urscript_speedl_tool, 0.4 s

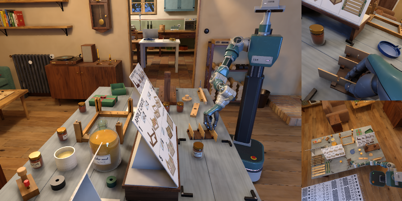R 342 610 997, 2 93 -37, -100 0 -5, 0, tips 15 38 125, 24 53 126, 6 53 126, -10 40 66, -22 39 60. Base. Camera 656, -1 40 92, 100 1 0

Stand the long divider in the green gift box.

speedl(in_tool([0.014, 0.000, -0.038, 0.00, 0.00, 0.00]), a=5)
rq_move(255)
set_thumb([0.002, 0.030, -0.013])
set_index([-0.005, -0.011, -0.008])
set_middle([-0.002, -0.008, -0.009])
set_ring([0.000, 0.000, -0.011])
set_little([0.000, 0.001, -0.010])
set_base([0.000, 0.000, 0.000])
